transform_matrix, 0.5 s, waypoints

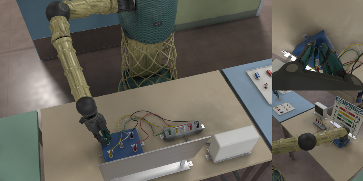R 893 -455 72, 21 21 -96, -68 73 1, 22. Camera 1608 -418 1275, -63 12 -77, 21 98 -3
matrix: -0.701 -0.682 0.209 0.893 -0.649 0.732 0.208 -0.455 -0.295 0.011 -0.956 0.072; gripper: 0.022

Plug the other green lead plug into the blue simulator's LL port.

matrix: -0.739 -0.602 0.302 0.861 -0.558 0.798 0.225 -0.456 -0.377 -0.002 -0.926 0.153; gripper: 0.028
